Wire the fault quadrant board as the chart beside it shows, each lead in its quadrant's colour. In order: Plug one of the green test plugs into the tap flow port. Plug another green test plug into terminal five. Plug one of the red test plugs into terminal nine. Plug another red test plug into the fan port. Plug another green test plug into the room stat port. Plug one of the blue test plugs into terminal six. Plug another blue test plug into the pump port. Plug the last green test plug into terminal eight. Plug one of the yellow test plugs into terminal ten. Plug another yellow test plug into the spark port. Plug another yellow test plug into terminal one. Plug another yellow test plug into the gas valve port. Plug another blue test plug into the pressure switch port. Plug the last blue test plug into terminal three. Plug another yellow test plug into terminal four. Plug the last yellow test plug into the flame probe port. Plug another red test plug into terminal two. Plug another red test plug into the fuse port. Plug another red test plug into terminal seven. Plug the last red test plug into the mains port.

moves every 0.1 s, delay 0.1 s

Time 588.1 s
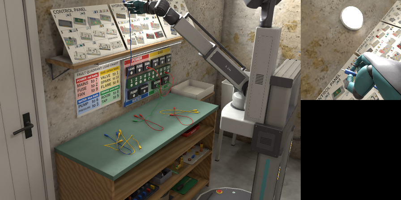C521 R459543711400506494494500600000t518536604i519559605m507533578r492530569l483531562e529560691

hold
hold
hold
hold
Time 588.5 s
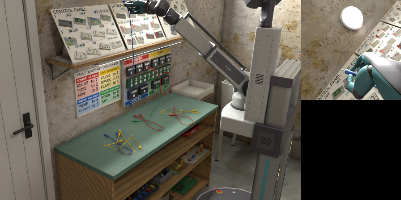C521 R459543711400506494494500600000t518536604i519559605m507533578r492530569l483531562e529560691

hold
hold
hold
hold
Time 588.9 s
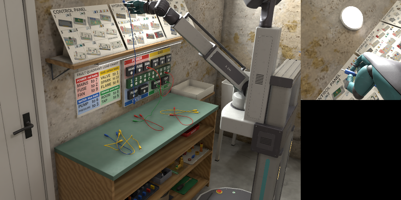C521 R459543711400506494494500600000t518536604i519559605m507533578r492530569l483531562e529560691

hold
hold
hold
hold
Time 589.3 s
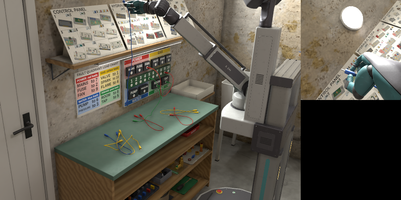C521 R459543711400506494494500600000t518536604i519559605m507533578r492530569l483531562e529560691

hold
hold
hold
hold
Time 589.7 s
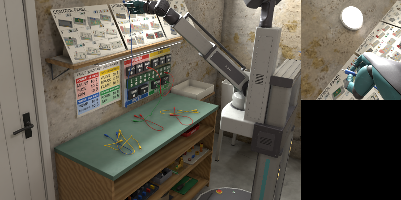C521 R459543711400506494494500600000t518536604i519559605m507533578r492530569l483531562e529560691

hold
hold
R509509512500504500500
R518519521500508500500
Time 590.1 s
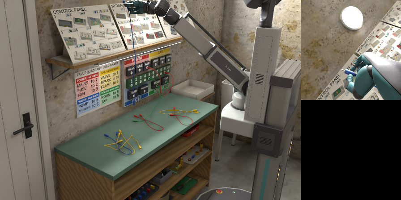C521 R459543711400506494494500600000t518536604i519559605m507533578r492530569l483531562e529560691

R523525527500510500500
R525527529499511500500t500504498m500500499
R526528530499512499500m500500498l501500500
R525528529500512499500t500505497i501494496m500500497r500500497l501500499
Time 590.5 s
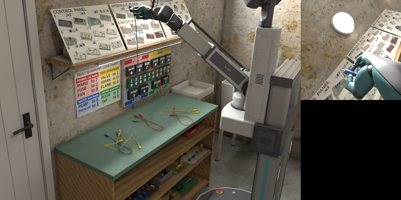C521 R468552721400505507507500600000t518536604i519559605m507533578r492530569l483531562e535569695

R525528529500512500500i501493496m500499496r500500496l501500498
R524529529500513500500t501506497m500499496l501500497
R521531526500513500500m500499496r500500496
R517533521500512500500i501493496m500500497r500500496l500500498
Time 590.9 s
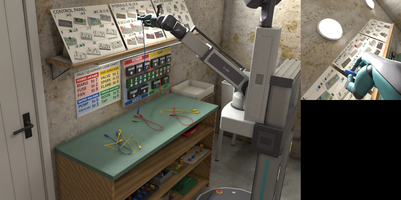C521 R479564734403505524524500597000t517536604i519558604m507532574r492530567l483531559e541580698

R512537514500512499500
R507540510499512499500
R503542506499511500500
R501543504500511500500
